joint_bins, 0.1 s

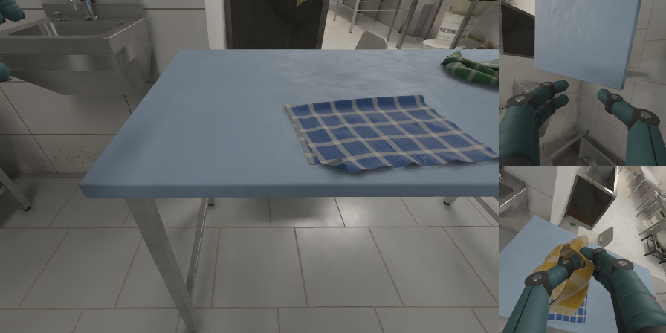R joints 112 46 -50 77 58 -94 109, 619 -126 1382, 82 -4 -57, 26 -87 42, 0, tips 0 -9 146, 12 4 148, -12 6 147. L joints 27 13 11 140 25 -114 17, 435 232 1003, 68 -19 -71, -73 -6 -68, 40, tips 0 29 146, 12 -28 147, -12 -28 146. Torso joints 488. Base. Head 0 40. Camera 193 1 1055, 76 0 -64, 0 -100 0

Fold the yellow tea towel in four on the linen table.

128 128 128 128 128 128 128 1 128 128 128 128 128 128 128 128 128 128 128 128 128 128 128 128 81 128 128 128 128 128 128 128 128 128 128 133 138 128 128 128
